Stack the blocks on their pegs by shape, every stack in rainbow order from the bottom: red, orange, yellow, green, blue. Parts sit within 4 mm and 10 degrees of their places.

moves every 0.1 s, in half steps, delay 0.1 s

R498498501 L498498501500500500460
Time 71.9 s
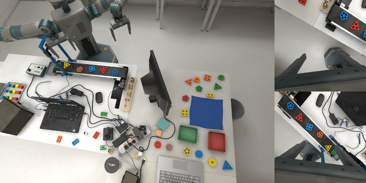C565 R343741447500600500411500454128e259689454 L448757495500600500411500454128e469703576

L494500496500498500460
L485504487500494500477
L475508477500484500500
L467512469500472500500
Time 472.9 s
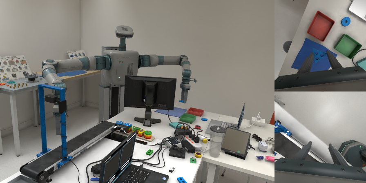C515 R391653567500600500489500599076e352569640 L615653748500600499518499402057e620567832

hold
hold
hold
hold
R499492501e504490496 L500492503
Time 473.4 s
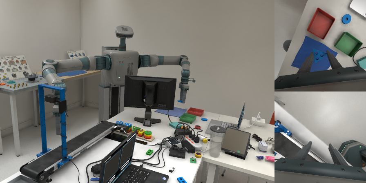C515 R392653567500600500489500599076e352569640 L613653748499600500518500402057e620567832

R499480501e504478496 L500480503
R501464501e503466494 L500464503e500468497
R501452501e503452497 L500452503e503454494
R501438501e503444497 L499440501e502446496
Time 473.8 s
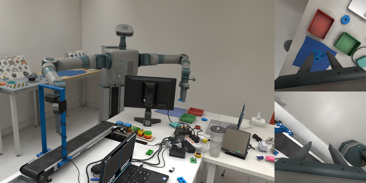C515 R392650567500600500489500599076e352566640 L613649748499600500518500402057e620564832

R500428503e501438499 L500428500e502440496
R500430503e501440499 L499430501e502440496
R499436501e501442499 L500438503e502442496
R499440501e503444497 L500442503e502442496
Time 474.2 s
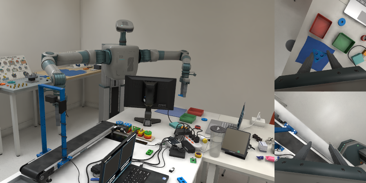C515 R392638567500600500489500599076e352556640 L613638748499600500518500402057e620555832

R499444501e503444497 L501444501e502442496
R500442503e503444497 L501442501e502442496
R500442503e503444497 L500442503e502444496
R500442503e503444497 L500444503e502444496
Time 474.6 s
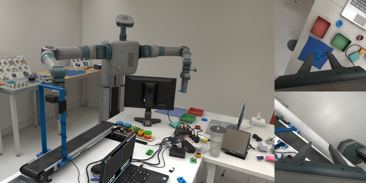C515 R392628567500600500489500599076e352546640 L613628748499600500518500402057e619545832

R499442501e503444497 L499444501e503444494
R499440501e503442497 L499442501e503442494
R500444503e503444497 L499446501e503442494
R500454503e504446496 L500454503e502444493
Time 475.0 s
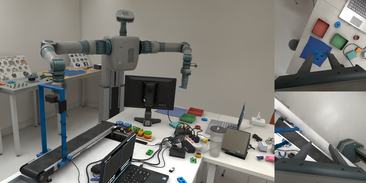C515 R392618567500600500489500599076e352536640 L613618748499600500518500402057e620535832

R500468503e504460496 L500468503e502458493
hold
hold
hold
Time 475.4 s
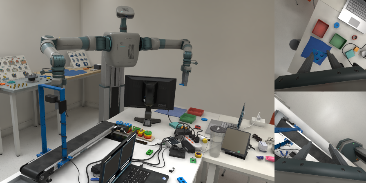C515 R392613567500600500489500599076e352529640 L613613748499600500518500402057e620527832

hold
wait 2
B499500503
B496499511
B492497522
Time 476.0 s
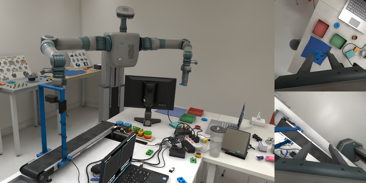C515 R393613566500600500489500599076e352529640 L613613749499600500519500402057e619527832

B489495533
B485494543
B482493553
B479492561
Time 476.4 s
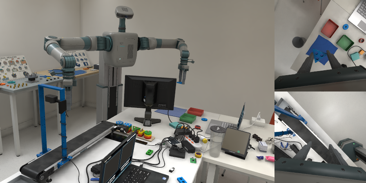C515 R410613563500600500478500598076e360529633 L609613769499600500530500404057e609527849

B477491568
B475490573
B474489577
B473489579
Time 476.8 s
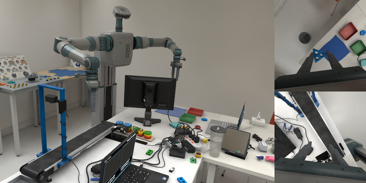C515 R445613563500600500458500591076e381529621 L597613805499600499549500413057e581527882

B473489580
B474489579
B475489576
B476490571
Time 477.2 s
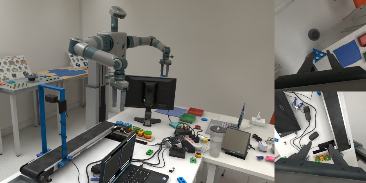C515 R483613571500600500438500578076e407529612 L574613843499600499568500427057e540527914

B478491565
B480493558
B483494550
B486495541
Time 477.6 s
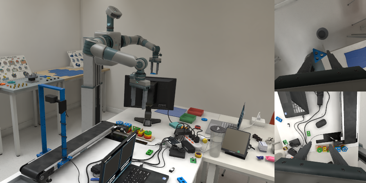C515 R511613584500600500424500565076e430529610 L549613867500600499580500441057e502527932

B490496530
L500498500501500501500 B494498519
hold
L500500500 B500499506
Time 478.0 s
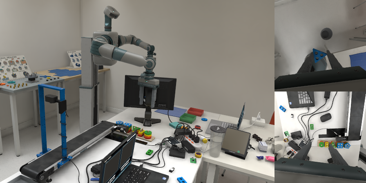C515 R523613590500600499419500559076e442529611 L538613876500600499585500447057e482527937

B501498513
B503497523
B504496531
B505495540
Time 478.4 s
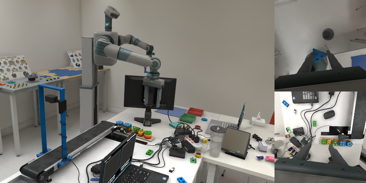C515 R533613595500600500417500555076e449529611 L534613881499600499587501451057e477527939

B506494549
B508493557
B509492563
B509491569
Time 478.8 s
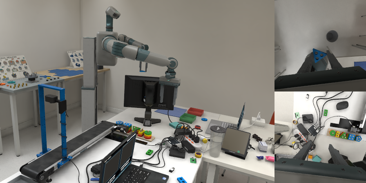C515 R562613611500600500409500542076e475529614 L520613894499600499594500465057e456527942

B509491574
B510491578
B511491580
B511490582
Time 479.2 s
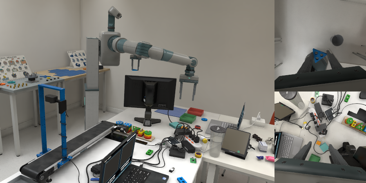C515 R600613642500600500402500520076e513529625 L495613909500600499599500487057e423527942

B510490582
B510490581
B510491579
B510491576
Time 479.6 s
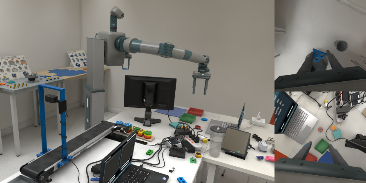C515 R632613685500600500400500496076e552529647 L466613918500600499599500512057e388527933

B509491571
B509492566
B508493559
B507494552
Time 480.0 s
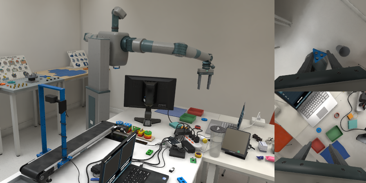C515 R651613727500600500403500475076e581529674 L440613920500600499595500532057e359527918

B505495544
B504496536
B503496527
B502497517
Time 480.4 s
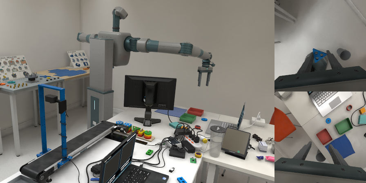C515 R657613753500600499407500464076e595529694 L424613919500600499590500543057e343527905

B501499507
L499498499
hold
hold
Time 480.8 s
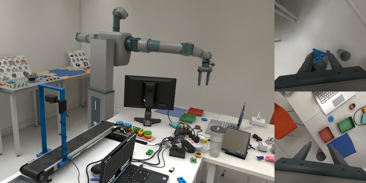C515 R658613758500600500408500462076e599529699 L421613919500600499589500545057e340527902

R498508486
R498522472
R498542448
R497558429500498500500
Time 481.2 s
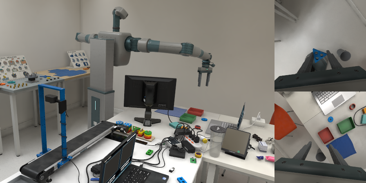C515 R658616755500600500408500462076e598529698 L421613919500600499589500545057e340527902

R495572412
R495578406500496500500
R495580404
R495580404
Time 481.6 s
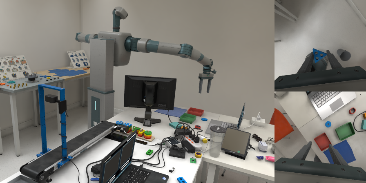C515 R658628740500600499408500460076e595531692 L421613919500600499589500545057e340527902

R495580404501496499500
R495582404
R495584406
R495588415500498500500
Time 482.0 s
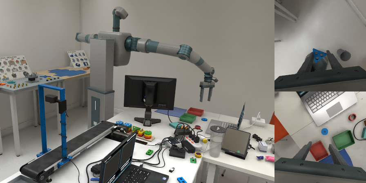C515 R657643724500600500409500458076e592534688 L421613919500600499589500545057e340527902

R496592430
R498592450500498500500
R497582470
R499568484500498497500e516528537
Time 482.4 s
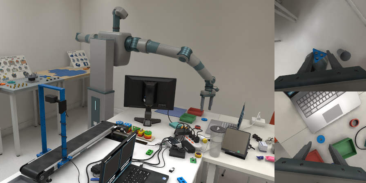C515 R657660712499600500409499458076e594538691 L421613919500600499589500545057e340527902

R499548493
R497530497
R497514497
hold
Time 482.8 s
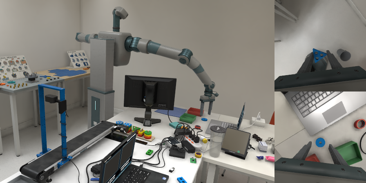C515 R657668711500600500410500457076e596543696 L421613919500600499589500545057e340527902

hold
R499498501
hold
R499500501
R499512499
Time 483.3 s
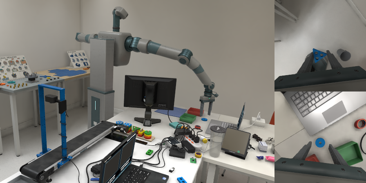C515 R657669711500600500410500457076e596543697 L421613919500600499589500545057e340527902

R499526499
R499542499
R497548500
R497542500
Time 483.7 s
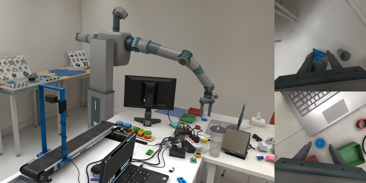C515 R657673711500600500410500457076e597546699 L421613919500600499589500545057e340527902

R499528499
R497514497
R497504500500500500500
hold
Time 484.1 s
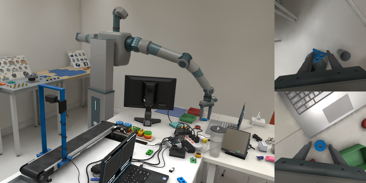C515 R657679711500600500410500457076e597551703 L421613919500600499589500545057e340527902

R499498499500500500460
R499498499500500500460
R499498499500500500460
hold
hold
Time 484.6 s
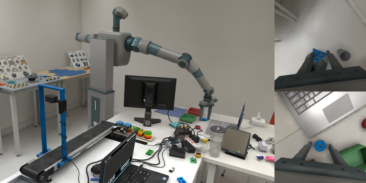C515 R657680711500600500410500457076e598552703 L421613919500600499589500545057e340527902

R497496500500500500460
R497496500500500500490
R497496500500500500490
R499498499500500500490
hold
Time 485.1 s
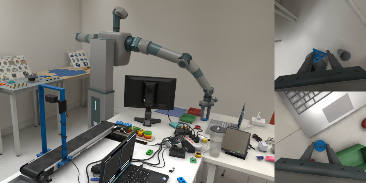C515 R657679711500600500410500457050e598552703 L421613919500600499589500545057e340527902

hold
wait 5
R497496503
hold
hold
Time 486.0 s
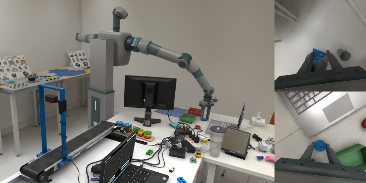C515 R657679711500600500410500457050e598552703 L421613919500600499589500545057e340527902

hold
R497478500
R499454499
R500420500500506500500
R503394503500512500500
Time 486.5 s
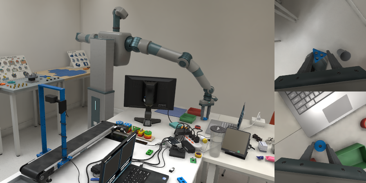C515 R657677711500600500410500457050e597549701 L421613919500600499589500545057e340527902

R508374509500518500500
R516366515500520500500
R526366522500522500500
R536372533500524500500
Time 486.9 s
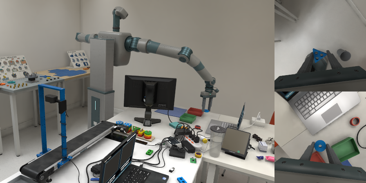C515 R659657712500600500406500465050e594538691 L421613919500600499589500545057e340527902

R546376541501526501500
R553380546501526501500
R555380547500524500500
R555382547500524500500e528478545
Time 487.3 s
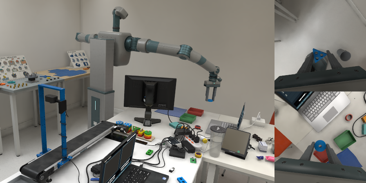C515 R666635719500600501402500480050e594533690 L421613919500600499589500545057e340527902

R552384547499522501500e530474554
R549390544500520500500e533474559
R542406540499514499500e527478559
R534422531499510499500
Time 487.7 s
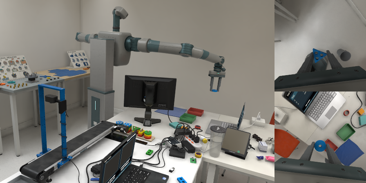C515 R676615727500600501400500493050e598530698 L421613919500600499589500545057e340527902

R525444521
R515462513
R507480507
hold
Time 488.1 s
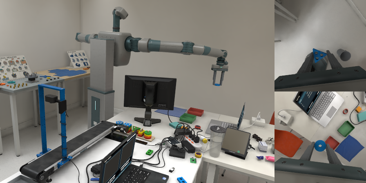C515 R681604732500600500400500498050e601527704 L421613919500600499589500545057e340527902

hold
R497496500
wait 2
B494504499
B485510497
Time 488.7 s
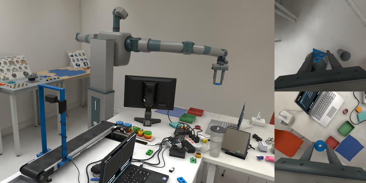C515 R682603732500600500400500498050e601526705 L421613919500600499589500545057e340527902

B474518494
B464524491
B456530489
B451534488
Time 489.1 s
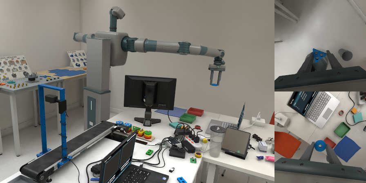C515 R670604725500600500400500499050e588526698 L413613916500600499590501544057e330527900

B448536487
B447536487
B449535488
B454532488
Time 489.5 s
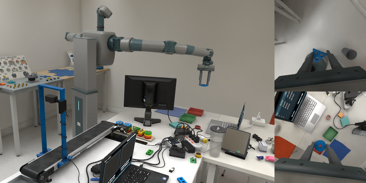C515 R642603709500600500400500503050e560526686 L392613909500600499592500540057e310527897

B460528490
B468522492
B477515494
B488508497
